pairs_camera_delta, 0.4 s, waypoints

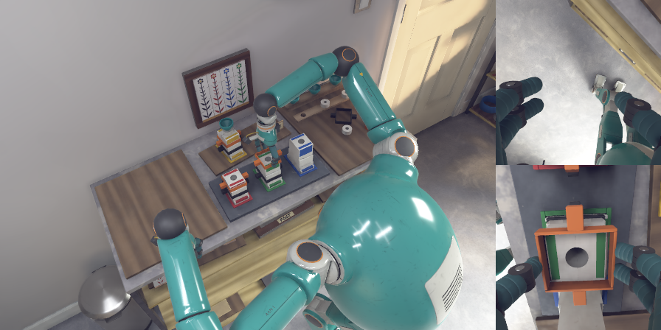R 70 -32 1295, 8 63 77, -46 -67 59, 66, tips 0 -43 145, 12 41 147, -12 41 147. L -155 281 1002, 8 64 77, 40 -73 56, 70, tips 0 45 145, 12 -43 147, -12 -43 147. Base. Camera 1117, -8 -64 -77

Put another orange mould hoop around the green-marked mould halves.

R: position x=+2 y=+11 z=+13 grip=-15 thumb thumb_x=+0 thumb_y=+26 thumb_z=-5 index index_x=+0 index_y=-21 index_z=-3 middle middle_x=+0 middle_y=-21 middle_z=-3 | L: position x=+0 y=+0 z=+0 grip=+1 thumb thumb_x=+0 thumb_y=+1 thumb_z=+0 index index_x=+0 index_y=+0 index_z=+0 middle middle_x=+0 middle_y=+0 middle_z=+0 | base forward=+0 left=+0 turn_left=+0.0
